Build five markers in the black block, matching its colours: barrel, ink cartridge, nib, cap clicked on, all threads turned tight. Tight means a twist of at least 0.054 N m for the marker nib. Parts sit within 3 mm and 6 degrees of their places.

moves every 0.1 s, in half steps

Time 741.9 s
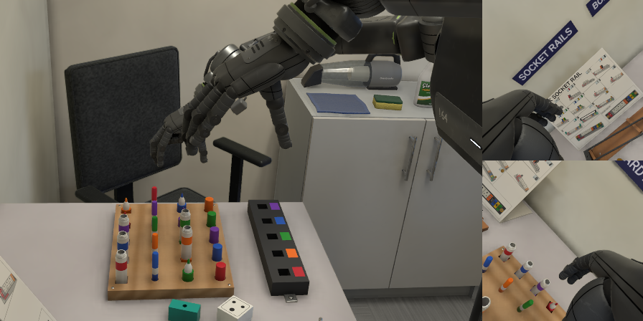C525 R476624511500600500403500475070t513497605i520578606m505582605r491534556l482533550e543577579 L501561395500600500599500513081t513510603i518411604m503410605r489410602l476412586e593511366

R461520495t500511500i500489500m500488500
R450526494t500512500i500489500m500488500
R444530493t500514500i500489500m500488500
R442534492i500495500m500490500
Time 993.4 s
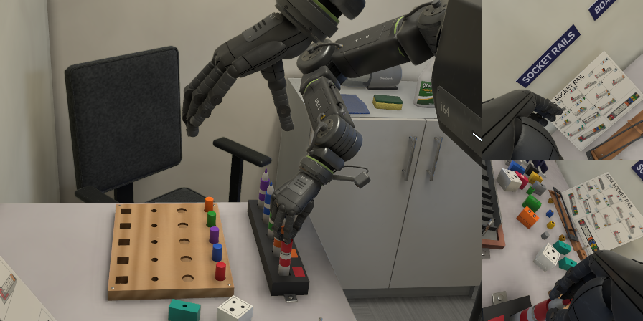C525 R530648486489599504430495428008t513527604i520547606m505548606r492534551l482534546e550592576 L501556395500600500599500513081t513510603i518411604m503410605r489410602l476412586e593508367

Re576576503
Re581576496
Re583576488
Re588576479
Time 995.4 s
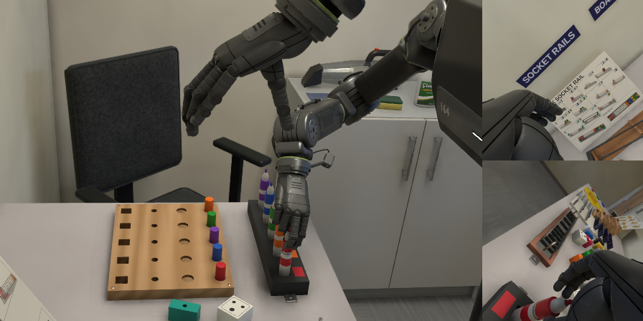C525 R530649486485599493522497402029t513518605i520560606m505560605r492534554l482533549e570610574 L501555395500600500599500513081t513510603i518411604m503410605r489410602l476412586e593508367

R502500502503362504500l501500501e381446468
R502500502504362501500t500501500r500500501e366428454
R500500502507362503500e360412441
R499500504509364503500e365402426
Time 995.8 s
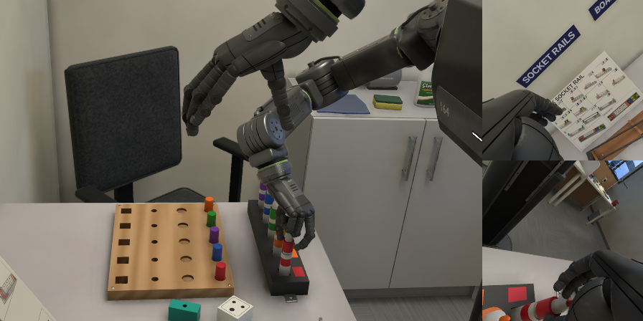C525 R531650486492599486586500448028t513519605i520560606m505560605r492534555l483533550e550600567 L501555395500600500599500513081t513510603i518411604m503410605r489410602l476412586e593508367

R499500504511364504500e368384407
R499500506511364506500e375364388
R497502509513364506500e392354367
R494502511516366507500e418360352
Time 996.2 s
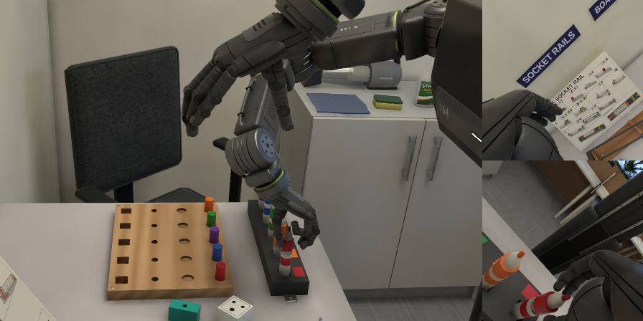C525 R531650485499599487597504526028t513519605i520560606m505560605r492534555l483533550e529580550 L501555395500600500599500513081t513510603i518411604m503410605r489410602l476412586e593508367

R492502510516366507500e445376345
R492500510516366507500e469396345
R493500507516370507500t500504500i500495500m500496500e488420362
R495500507516388507500t500505500i500494500m500495500e501442388
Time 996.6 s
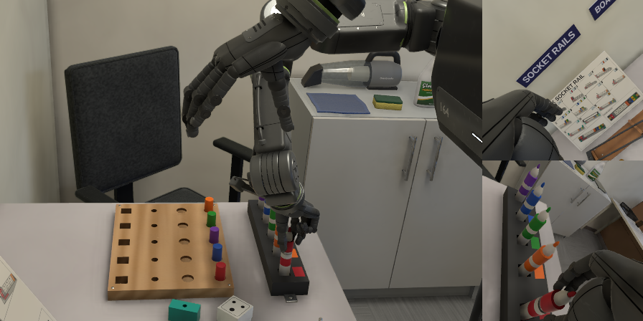C525 R531651486502600495551503586025t513521605i520558606m505558606r492534555l483533550e522561525 L501556395500600500599500513081t513510603i518411604m503410605r489410602l476412586e593508367

R497500507514414508500t500505500i500494500m500495500
R497500507509450505500t500502499i500497499m500499499
Rt500505499i500497499m500498499r500500499l500500499
R499500504500494502500r500500497l500500498
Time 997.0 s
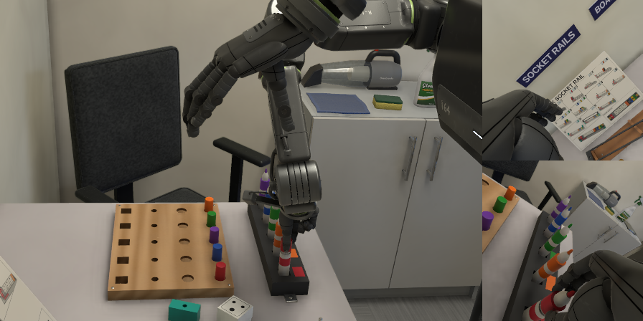C525 R530651486501600500523500597018t513524604i520554605m505555605r492534555l482533550e523557516 L501556395500600500599500513081t513510603i518411604m503410605r489410602l476412586e593507367

hold
Ri500497499l500500498
Rm500499500r500500498
R502498502500518500500t501508498i499494499m500497499l500501498
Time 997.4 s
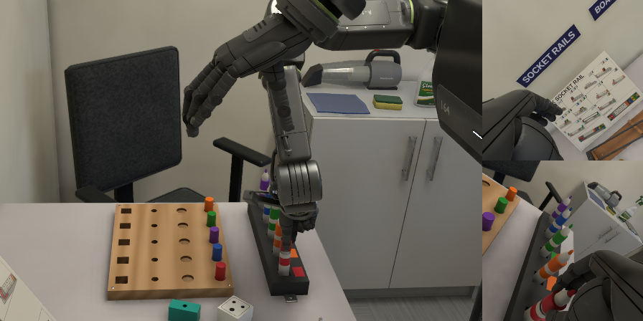C525 R530651487500600500523500597016t512525604i520554605m505554604r492534552l482533547e523557516 L501556395500600500599500513081t513510603i518411604m503410605r489410602l476412586e593507367

R502500502500542500500t502510497i499493498m500496499r500500498
R503500504500576500500r500500498l501501498e496518535
R501500504500606500500t502510497i498492498m500497499r500500498l500501498e496518547
R501498504498624500500i498492498r500500498
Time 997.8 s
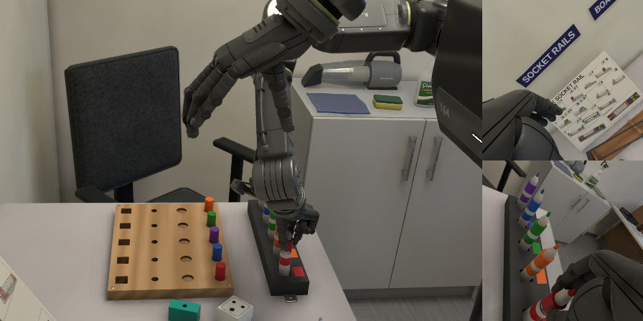C525 R530651487500600500556500583013t512526604i520554605m505551604r492534550l482534545e522559520 L501556395500600500599500513081t513510603i518411604m503410605r489410602l476412586e593508367

R500498502498634500500r500501498l500500498e500516579
R502500502498636500500l500501499
R502500502500636498500
R502500502500636498500
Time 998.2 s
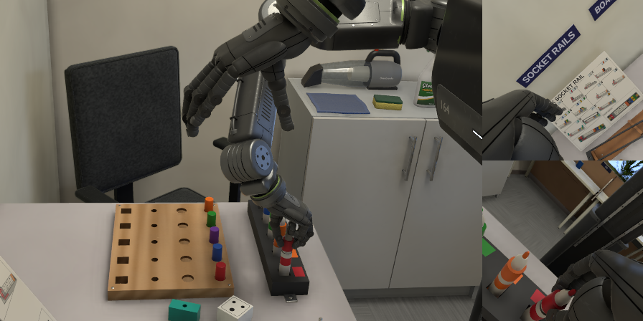C525 R530651486500600500600500508013t512526604i520554606m505551604r492535548l482535543e522562535 L501556395500600500599500513081t513510603i518411604m503410605r489410602l476412586e593507366

R501500504498636500500r499501499l500500499
R501500504498636500500
R503500504498636500500e538510613
R502500502498636500500e540502603
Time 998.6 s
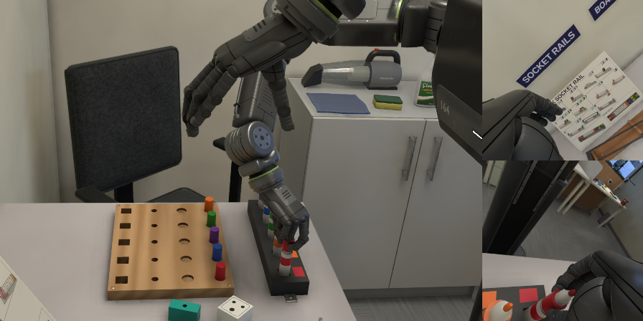C525 R530652487500600501575501434013t512526604i520554606m505551604r491536547l482535543e527563554 L501556395500600500599500513081t513510603i518411604m503410605r489410602l476412586e593507366

R502500502498636500500e540498589
R502498502498618500500
R504498501496594501500e508462521
R506498499496570499500e506482513
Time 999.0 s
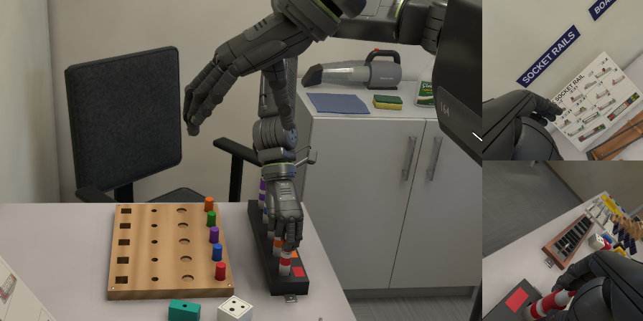C525 R529652487499600501519502402013t512526604i520554606m505551604r491536547l482535542e531560564 L501555395500600500599500513081t513510603i518411604m503410605r489410602l476412586e593508367

R509498494496558499500
R508498497498558498500
R504500499500580500500t503509498
R501500504500606502500
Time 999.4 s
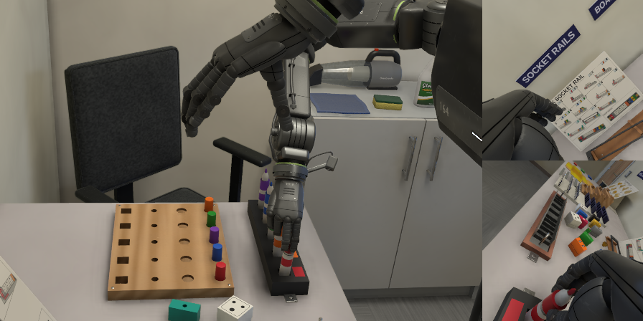C525 R531652486501600501488501401013t512526604i520553606m505551604r491536547l482535542e537569572 L500556395500600500599500513081t513510603i518411604m503410605r489410602l476412586e593508367

R499500504501628504500
R497498505499636504500t503508498i499494498e559616500
R496498503499624504500t501503499i500498499m500499500
R496498501497598505500t499500500i500501500m500501500
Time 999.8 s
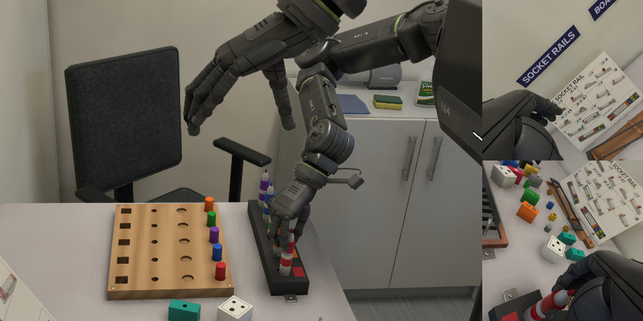C525 R530652487501600500420501441014t513525604i520554605m505551604r491536547l482535542e548589576 L501555395500600500599500513081t513510603i518411604m503410605r489410602l476412586e593508367

R500498500498542502500t499499500i500501500m500502500
R502500500500484502500t500498500i500502500m500503500
R504500501502428500500t500497500i500502500m500503500e486446527
R504500501502392500500t500495500i500505500m500504500r500500501l500500501
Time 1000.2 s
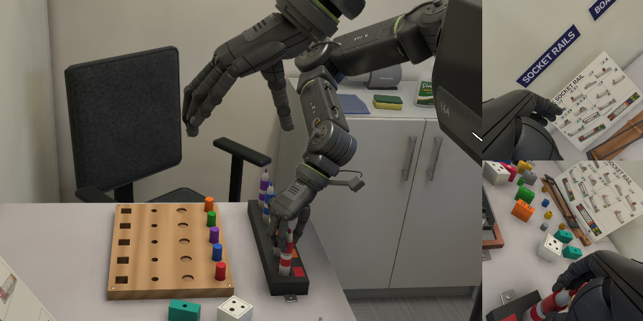C525 R530652487500600501427501432020t512523604i520556606m505554604r491536547l482535542e549591575 L501555395500600500599500513081t513510603i518411604m503410605r489410602l476412586e593508367

R504500501500372498500t500496500i500504500m500504501l500499503
R504498501498366498500m500504501r500498505l501498503e430376480
R500496500496384499500t501499500r500499503l500499503
R494494503498406500500r501498504e417370429
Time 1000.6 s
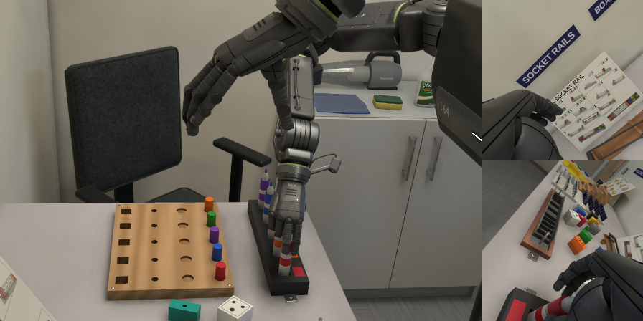C525 R531652486501600500492500400027t512520604i520560606m505559605r491534551l482533546e539572574 L501555395500600500599500513081t513510603i518411604m503410605r489410602l476412586e593508367

R490494504500424502500r500498503l500500501e443416439
R492496503500428502500r500499503l501500501e473478464
R498498500500410500500r500500503l501499503
R502498502500388498500r500500501l500500501
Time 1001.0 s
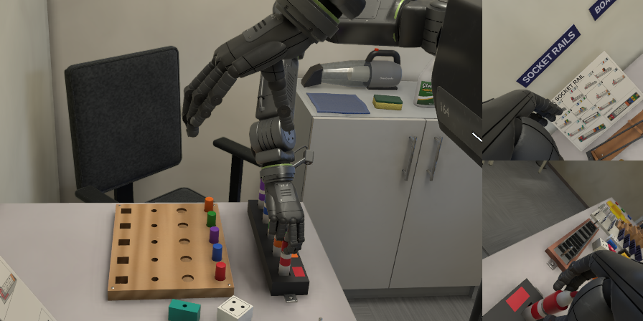C525 R529652487499600502538502408027t513519604i520560606m505559605r492533555l482533548e533564567 L501555395500600500599500513081t513510603i518411604m503410605r489410602l476412586e593508367

R504496499498370498500r500501501l500500501e478546443
R504496497498364498500l500500502
R504496497498364498500l500500501e461512401
R504498497500364498500l500500501e460498389
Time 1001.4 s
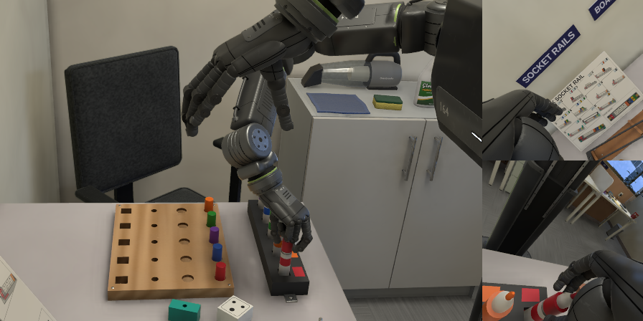C525 R530652487500600499592500462027t513519604i520560606m505559605r492534555l482533549e528571556 L500556395500600500599500513081t513510603i518411604m503410605r489410602l476412586e593508367

R502498500502364500500e460474375
R502498500502362502500l501500501e464452362
R500498502502362502500e475450366
R499498504502364502500e486460385
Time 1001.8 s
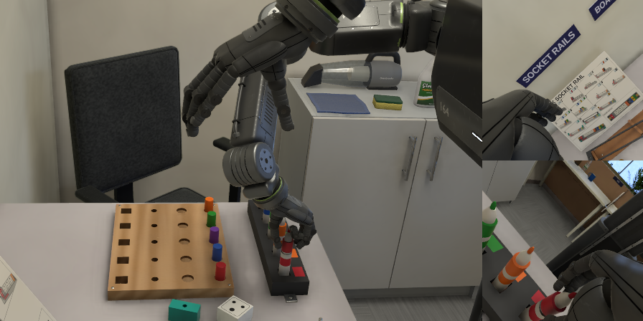C525 R530652486500600499595500531027t513519604i520560606m505559605r492534555l482533550e523565534 L501555395500600500599500513081t513510603i518411604m503410605r489410602l476412586e593508367

R499498504502364502500e495468401
R499500504502366502500t500502500i500496500m500498500e501464413
R499498504500382502500t500505500i500494500m500496500
R498498502500406502500i500494500m500496500e505468446
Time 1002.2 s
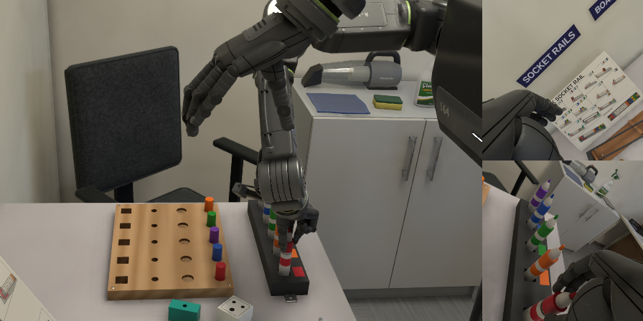C525 R530651487501600500540500592021t513522604i520556606m505556605r492534555l482533550e522559519 L501555395500600500599500513081t513510603i518411604m503410605r489410602l476412586e593508367

R500500502500442502500t500504500m500496500
Ri499498500m500499500
Rt500506498i499495498m500497499r500500499l500500498
Rt501511497i499493498m500496498r500500497
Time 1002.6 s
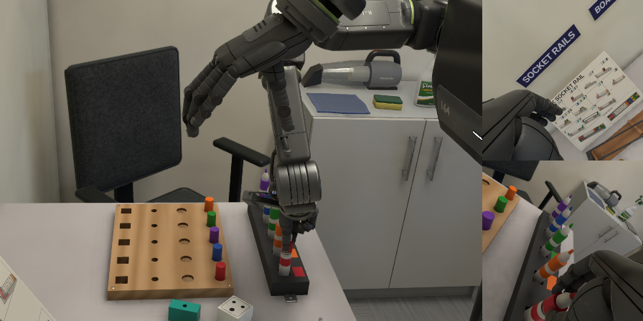C525 R530652487500600500523500597016t513525604i520553605m505554605r492534555l482533549e523557515 L501556395500600500599500513081t513510603i518411604m503410605r489410602l476412586e593507367

hold
Rt501510497m500496498l501500498
Rr500500498
Rm500495499r500500498l501500498
R503498504i499494498r500500498l500500498
hold
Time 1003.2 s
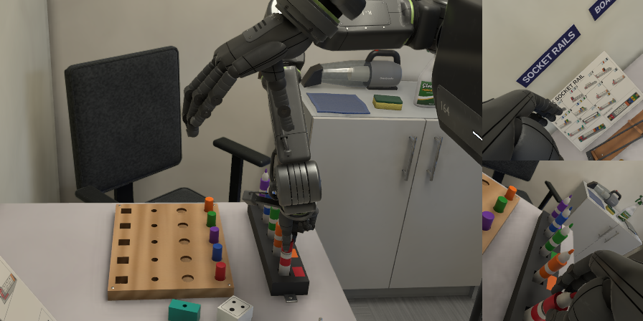C525 R530652487500600500523500597014t513526604i520552605m505553605r492534551l483533546e523557515 L501556395500600500599500513081t513510603i518411604m503410605r489410602l476412586e593507367

Rr500500498l500500498
hold
hold
R502498502500524500500m500496498r500501498l500501499
R502498502500550500500
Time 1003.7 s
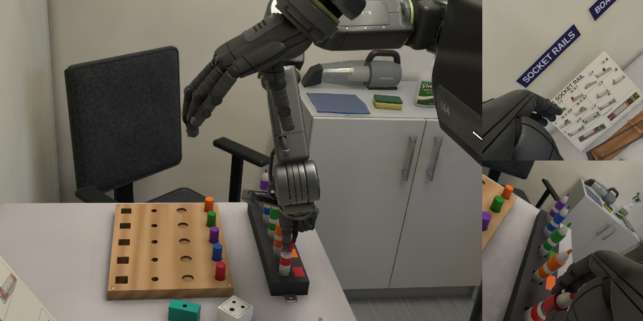C525 R530651487500600500530500596014t513526604i520552605m505553605r492534548l482534544e523557516 L501556395500600500599500513081t513510603i518411604m503410605r489410602l476412586e593507367

R503500504500586500500e495522543
R501500504500610500500
R501500504500626500500e497518567
R500498502498632500500
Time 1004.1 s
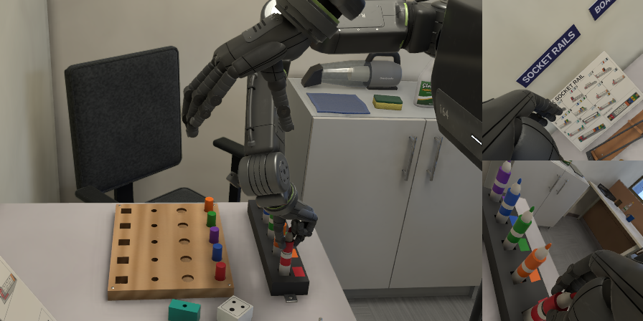C525 R530651487500600500581500559014t512526604i520552605m505553605r492535548l482534544e522561524 L501555395500600500599500513081t513510603i518411604m503410605r489410602l476412586e593508367

R502500502498634500500
R502500502498634500500
R503500504500634500500r499501499l500501499
R503498504498634500500
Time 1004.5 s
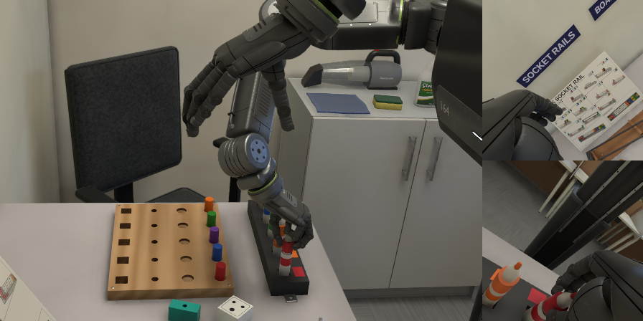C525 R530652487499600501599501484014t512526604i520552605m505553605r492535547l482535543e523563541 L501556395500600500599500513081t513510603i518411604m503410605r489410602l476412586e593507367

R502500502498636500500
R502500502498636500500
R502500502498636500500e539496597
R502498502498630500500e536492581
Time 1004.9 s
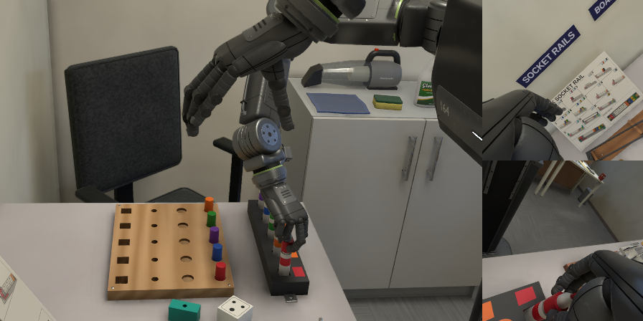C525 R530652487499600502557502418014t512526604i520552605m505553604r491535547l482535543e528563559 L501556395500600500599500513081t513510603i518411604m503410605r489410602l476412586e593507367

R502498500496606501500
R502498500496580501500e502460510
R504498499496558501500e498468498
R508498497498550498500
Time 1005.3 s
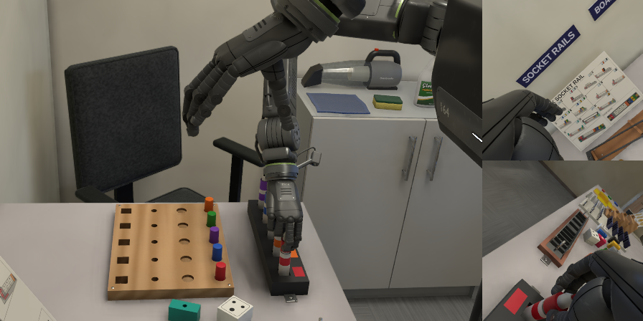C525 R530652487499600501513501401014t512526604i520552605m505553604r491535547l482535543e530558564 L501556395500600500599500513081t513510603i518411604m503410605r489410602l476412586e593508367

R508498497498548498500
R508498497498566498500t502506498i499497499m500497499r500501500
R502500502500594502500t502507498
R497500507500620502500t502508498i499496499e586632552
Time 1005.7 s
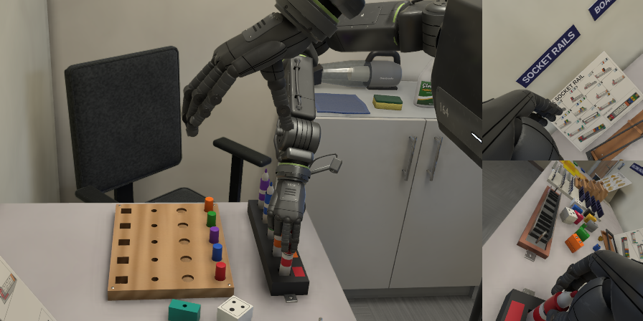C525 R531652486502600501472501404014t512526603i520552605m505553605r491536547l482535543e539572574 L501555395500600500599500513081t513510603i518411604m503410605r489410602l476412586e593508367

R493498507501634504500t502509498m500496499
R494496503499626504500t501504499i500498499m500498499
R498496498499606504500t500499500i500500499m500501500
R500498498498558502500i500501500
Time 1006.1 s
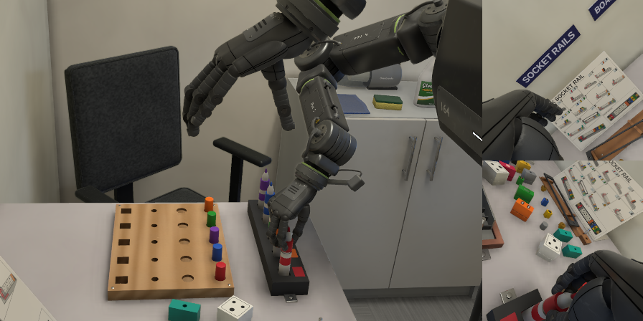C525 R530652487501600500421501439015t512525604i520553605m505554605r491536547l482535543e549590575 L501555395500600500599500513081t513510603i518411604m503410605r489410602l476412586e593508367

R502500500498502502500t500498500i500502500m500502500e498500498
R504500501500446502500t500498500i500503501m500502500e489458518
R505500503502404500500t500497500i500503500m500503500
R504500501502378500500i500504500m500503500r500500501l500500501
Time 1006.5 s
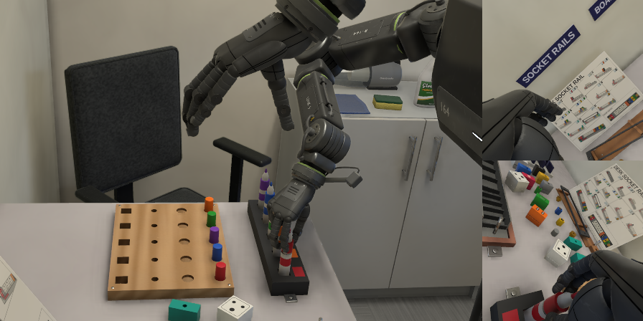C525 R530652487500600501432501427021t512523604i520555605m505556605r491536547l482535543e547587576 L501555395500600500599500513081t513510603i518411604m503410605r489410602l476412586e593508367

R504500499500368498500t500498500r500498503l500499503e432380481
R500496500496384499500t501498500i500503500m500502500r500497503
R496494501496410499500r500500504l501498504
R492494503498434500500t500498501r500500503l500500503e429386419
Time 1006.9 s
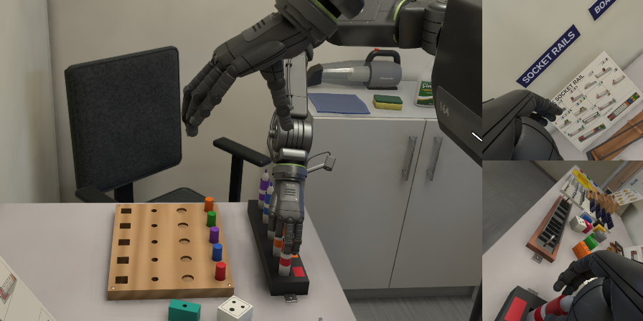C525 R531652487501600500499500400026t513520604i520559605m505559605r491534551l482533547e536567571 L500556395500600500599500513081t513510603i518411604m503410605r489410602l476412586e593508367

R492496503500446502500t500499501r500500502e453424437
R494498503500450502500r500500502l500500501e486492478
R500498502500436502500l500500501
R504498501500408500500r500500502
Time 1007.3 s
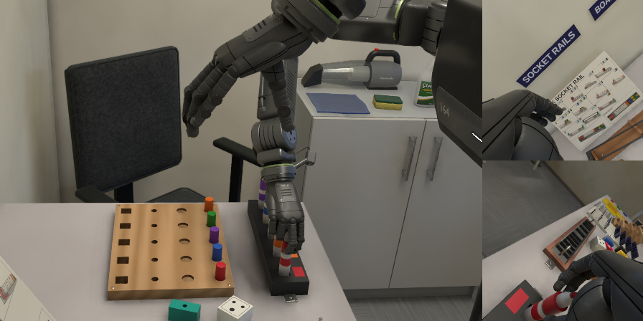C525 R530652487499600501533501405027t512519605i520559605m505559605r491534553l481534548e531561565 L501555395500600500599500513081t513510603i518411604m503410605r489410602l476412586e593508367

R504498501500384498500
R502498500498372498500l501500501e475540435
R502498498498368498500r500500501
R502498498500366500500e462504397
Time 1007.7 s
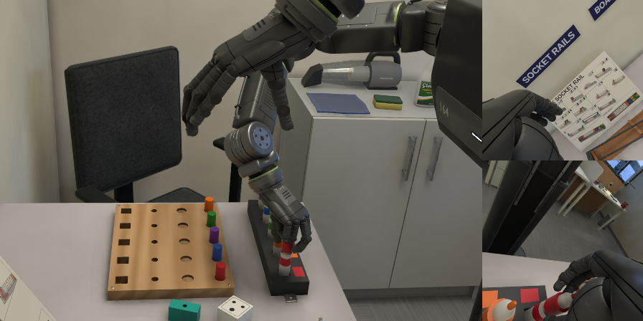C525 R530652487500600499588500452027t512519605i520559605m505559605r492534555l482534549e529569557 L500556395500600500599500513081t513510603i518411604m503410605r489410602l476412586e593508367

R502498500502366500500l500499501e465496390
R502498500502366502500e464474376
R502498502500366502500e469454367
R500498502500366502500e479444368
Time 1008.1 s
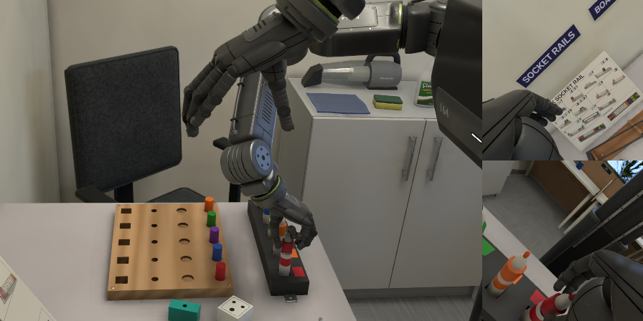C525 R530652487500600499598500519027t512519605i520559605m505559605r492534555l482533550e523567538 L501556395500600500599500513081t513510603i518411604m503410605r489410602l476412586e593508367

R498498502502368502500
R498498502502368502500e499468401
R499500504503378504500t500506500i500496501m500496501 Le496506501
R499500504501394504500
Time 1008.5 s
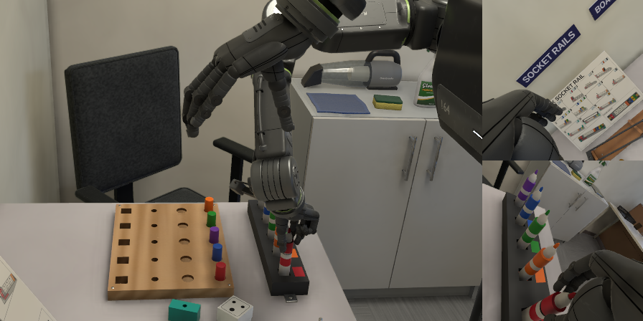C525 R530652487501600500551500586023t513522605i520558606m505558605r492534555l482533550e522560521 L501556395500600500599500513081t513510603i518411604m503410605r489410602l476412586e593507367

R499500504500424502500i500495500m500496500e503480459
Rt500503499
Rt501507498i499495499m500496499r500500499l501500499
R500498502500496502500t500502500i500498500m500499500r500500501l501500500
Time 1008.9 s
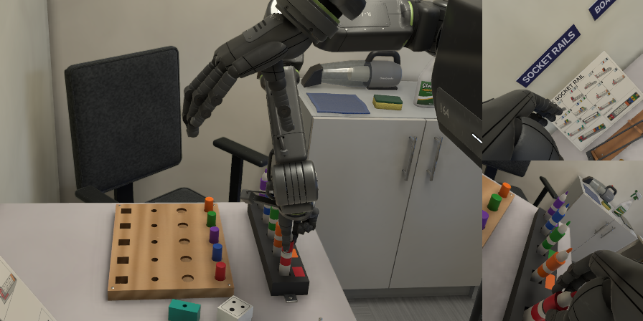C525 R530652487500600500528500596015t513526604i520554606m505554605r492534555l482533550e523557516 L501556395500600500599500513081t513510603i518411604m503410605r489410602l476412586e593508367

Rt500505499i499496499m500497499r500500499l500500499
Rt501510497i499494498m500496498r500500498l500500498
Rt501511496
Rt501510498m500496499r500500498l501500498
R502500502500504500500t501510497i499494498m500495498r500500498l501501498
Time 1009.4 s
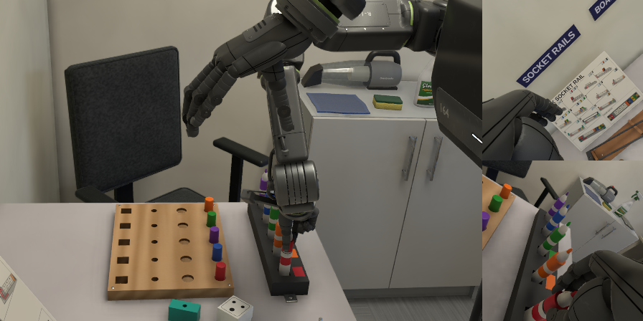C525 R530652487500600500527500596014t513527604i520553605m505554605r492534553l482533548e523557516 L501556395500600500599500513081t513510603i518411604m503410605r489410602l476412586e593508367

R503500504500524500500t501511497r500500498
R503500504500552500500t501510497m500496499r500500498l500500498
R501500504500586500500t501508498i500495499r500500498l500500498
R502500502500610500500i500496499m500497499r500500498e497522555
